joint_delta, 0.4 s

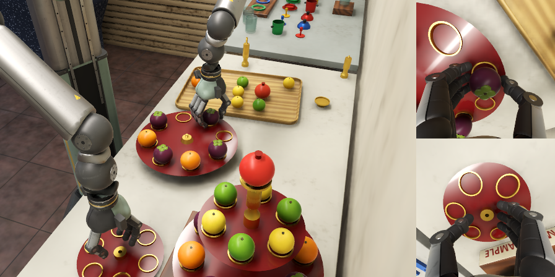R joints 79 30 -123 57 -51 11 31, 604 -332 846, 0 0 -100, -5 100 0, 43, tips 0 -32 145, 23 29 146, 0 29 146, -23 29 146. L joints 73 33 -109 101 -63 -20 46, 436 153 867, 1 -1 -100, 33 94 -1, 52, tips 0 35 145, 23 -33 147, 0 -35 147, -23 -31 146. Torso joints 888. Base. Camera 1129 -557 1585, -55 55 -63, 71 70 0

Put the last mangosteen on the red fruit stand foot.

R500500500500500500500499t500500500i500500500m500500500r500500500 L500500500500500500500513t500506500i500493500m500494500r500491500 B500500500
